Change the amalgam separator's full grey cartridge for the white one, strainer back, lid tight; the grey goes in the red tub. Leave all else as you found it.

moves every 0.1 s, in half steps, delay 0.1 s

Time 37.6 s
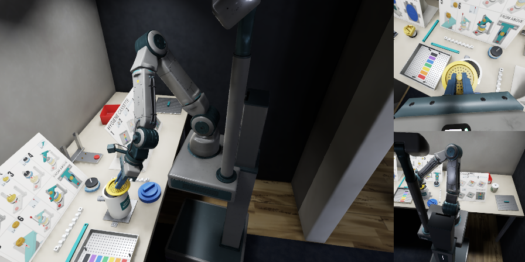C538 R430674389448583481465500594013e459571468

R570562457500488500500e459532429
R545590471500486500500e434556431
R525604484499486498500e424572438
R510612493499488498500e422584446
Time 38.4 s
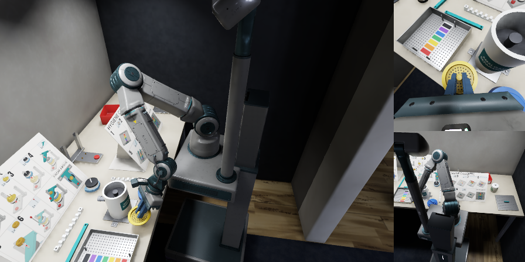C538 R446707379453584472449500586013e436595443

R503542501
R500524500
R500516500500500500519
hold
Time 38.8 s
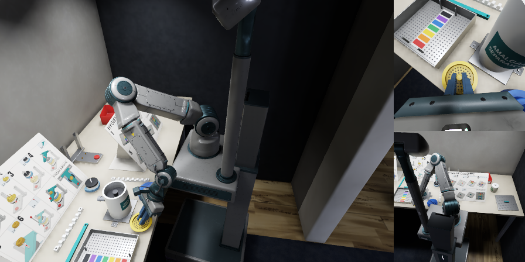C538 R446717379453584471447500585013e431605439

hold
hold
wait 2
R505470504
R509436506
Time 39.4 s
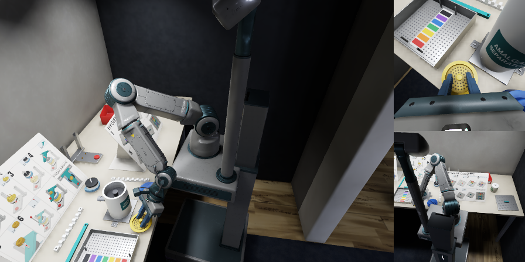C538 R446718379453584471447500585032e431605439

R509414506505502490500e555402552
R503412505512506478500e566398564
R493410504514510474500e572404570
R487410506513510472500e563426571
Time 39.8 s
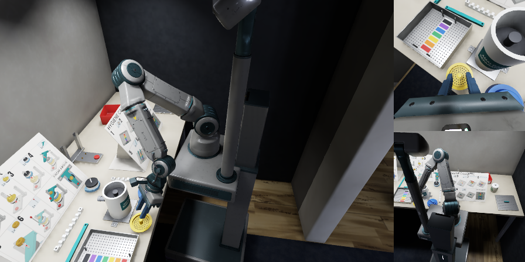C538 R447700381461589477450500586032e445583452

R477414513513508472500e539456578
R461422521513508472500e510488577
R443442530515508471500
R429464537515508471500
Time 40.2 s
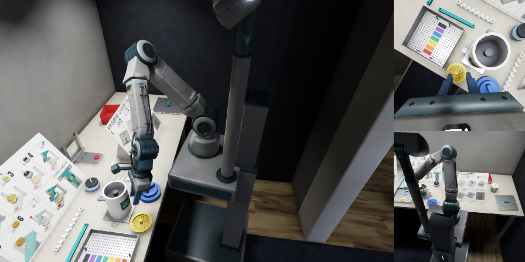C538 R442684383475596486455501589032e450578463

R424486540513508472500
R426502541512508475500
R443510533511506481500
R459510522508504487500
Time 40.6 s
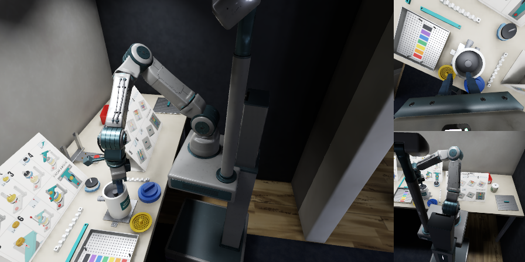C538 R426679393496600497461501592032e441588475

R479506509506504494500
R492504503
R500502500500500500500
R500502500
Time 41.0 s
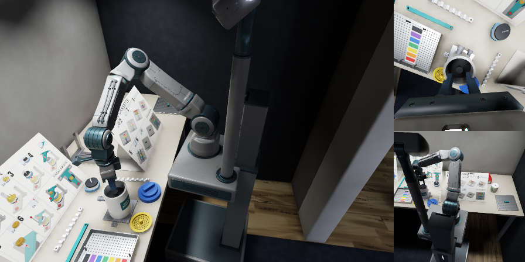C538 R422680395500600500462500593032e439590475

hold
hold
hold
R501502497
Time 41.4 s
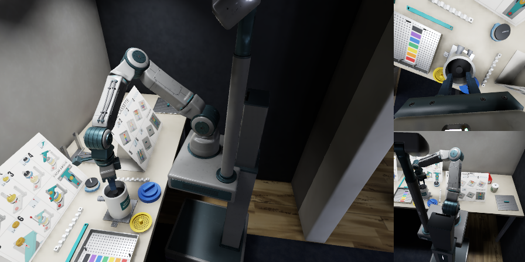C538 R422680395500600500462500593032e439590475

hold
R501502497
hold
hold
R499522498
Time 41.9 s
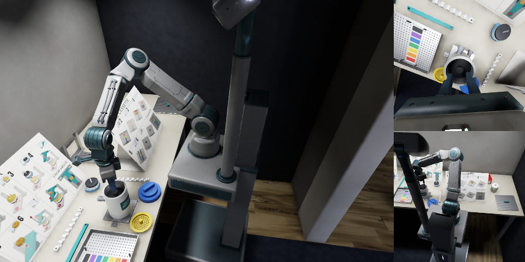C538 R422680394500600500462500593032e439590475

R499544498
R497552499e481524493
R497548499e482522495
R500542500e487518494
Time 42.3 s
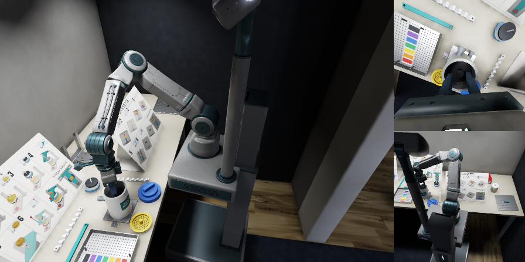C538 R421686394500600500462500593032e436593473

R502534499e490512495
R502520499
R500508500
hold
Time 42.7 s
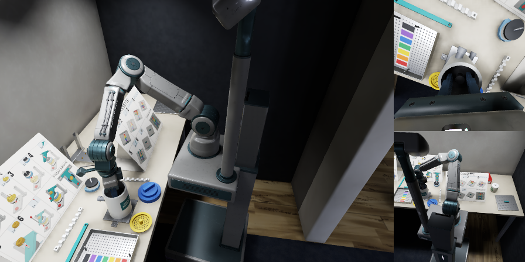C538 R421693394500600500462500593032e434596472

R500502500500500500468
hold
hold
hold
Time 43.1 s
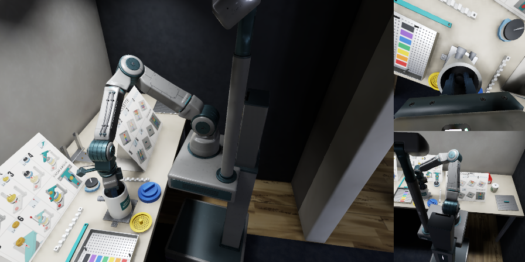C538 R421693394500600500462500593021e434596472

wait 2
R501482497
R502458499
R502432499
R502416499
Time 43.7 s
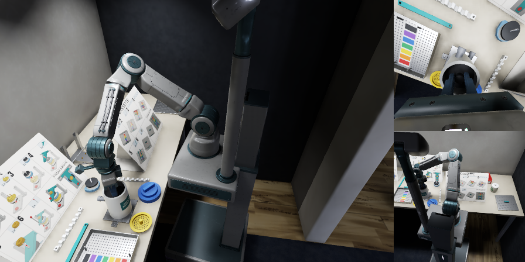C538 R421685394500600500462500593024e437592474

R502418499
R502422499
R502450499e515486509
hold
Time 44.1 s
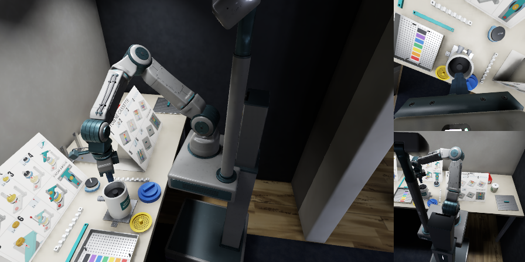C538 R422669394500600500462500593000e442586476

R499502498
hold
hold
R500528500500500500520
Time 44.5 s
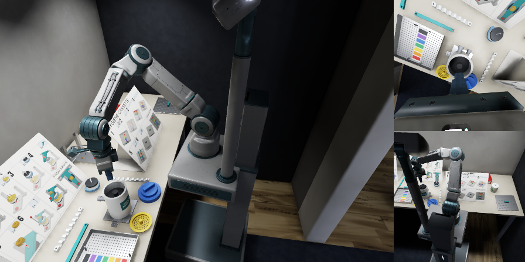C538 R421669394500600500462500593000e442587476

R500558500500500500532
R500578500
R500580500
R500568500
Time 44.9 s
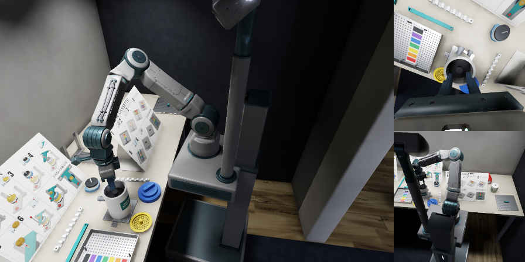C538 R421683394500600500462500593032e438591474

R500552500
R502540499
R502536499
R500522500
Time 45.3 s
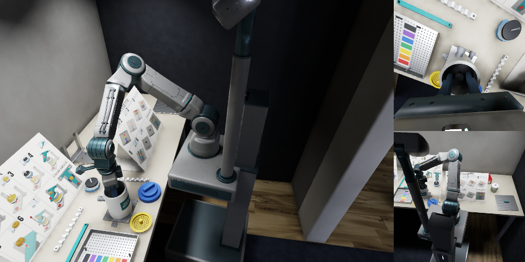C538 R422691394500600500462500593032e435594473

R500510500
hold
R502502499500500500468
hold
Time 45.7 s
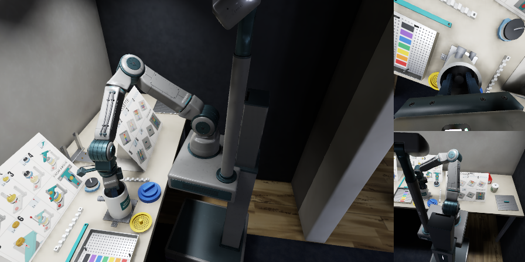C538 R422693395500600500462500593021e434595472

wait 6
R498500501
hold
hold
hold
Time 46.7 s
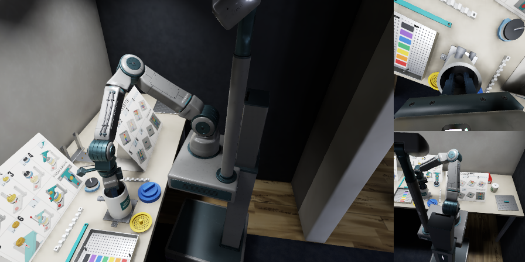C538 R421693395500600500462500593021e434595472

R502480499e505494508
R502456499
R502432499
R502416499
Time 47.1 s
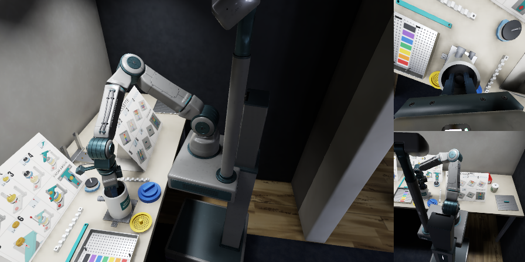C538 R421688395500600500462500593021e437592474

R502412499
R502412499
R502416499
R500414500500502500500e525474510
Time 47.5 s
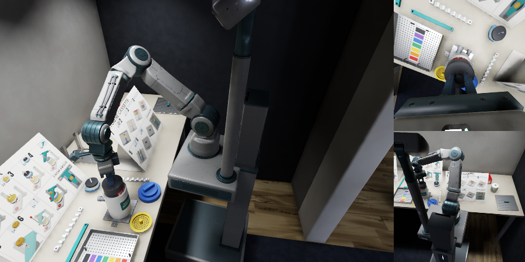C538 R421670395500600500462500593021e444585476

R500406507500516500500e534468511
R495398518500530500500
R490398535501538502500
R484406553501540502500
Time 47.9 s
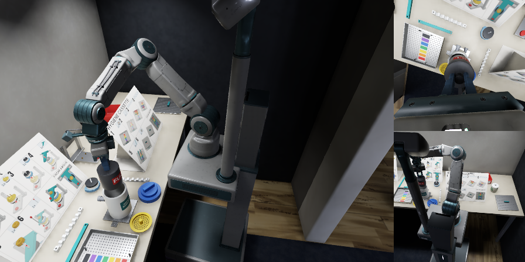C538 R421650397500600500476500597021e452577480

R480420572500540500500
R475432586500540500500
R472442592500540500500
R471448595500540500500
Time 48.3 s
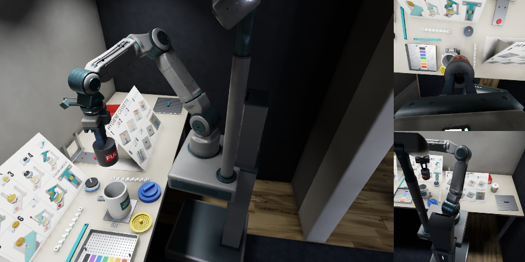C538 R416633413500600500505500600021e465571488

R471456598500540500500e544490543
R468464602502540499500
R467474603500540500500
R468480605501540502500
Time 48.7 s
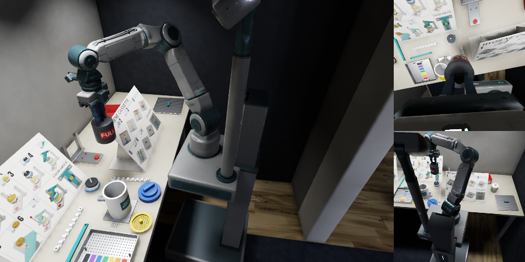C538 R410625435501600500533500594021e473569497

R471486605501540502500
R471490602502540499500
R470496603502540499500
R468498605501540502500
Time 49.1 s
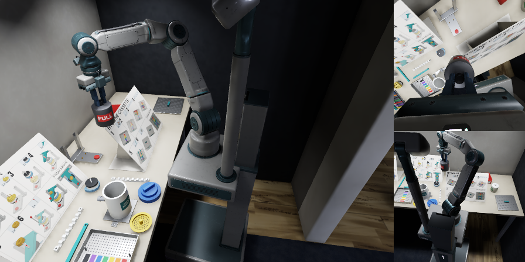C538 R403622457501600500559500581021e479569502

R469498606501540502500
R471498605500540500500
R469498606500540500500
R469498606501540502500
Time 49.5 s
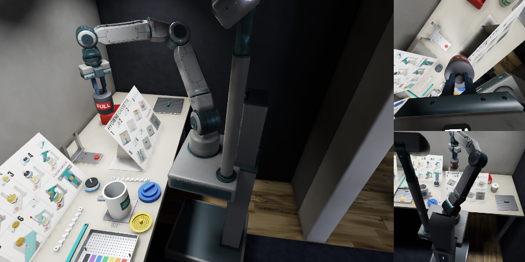C538 R396623480500600500580500560021e480571506

R469498606501540502500e484524527
R470502603500538500500
R468510605500538500500
R470518603501538502500
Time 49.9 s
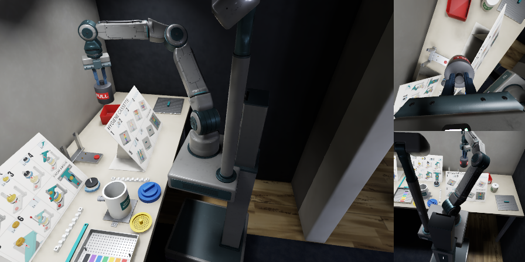C538 R390623503501600500593500536021e476577512

R470528601501538502500
R472536600500538500500
R472544597500536500500
R473552594501536502500
